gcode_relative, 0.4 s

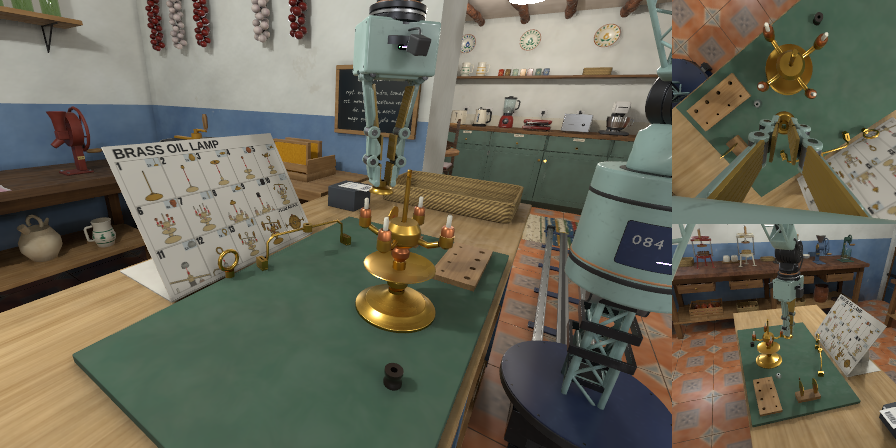R 629 -513 233, 0 -1 -100, 70 -71 1, 17. Camera 1180 -260 355, -79 -50 -35, -55 84 3

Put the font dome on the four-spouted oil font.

G91 G1 X44.7 Y45.8 Z64.9 A0.0 B0.0 C0.0 S9.8
